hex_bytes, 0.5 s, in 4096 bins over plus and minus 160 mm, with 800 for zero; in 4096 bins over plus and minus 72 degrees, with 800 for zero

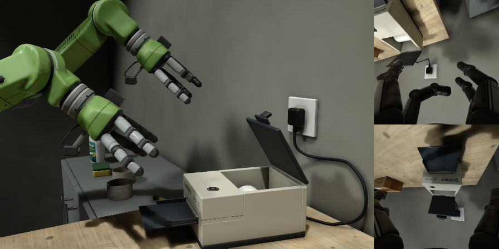R -64 166 613, 77 63 0, -10 11 99, 126, tips 18 -100 128, 18 103 128, -18 102 129, -18 -103 128. L 9 62 827, 74 67 -2, 3 0 100, 107, tips 18 48 146, 18 -75 147, -18 18 116, -18 49 146. Camera 324, 0 17 99, 100 2 0

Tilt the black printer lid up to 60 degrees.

7FC7F57B18008008000008008008008008008008008008008008008007FD80581280080080027E800800800800800800800800800800800800
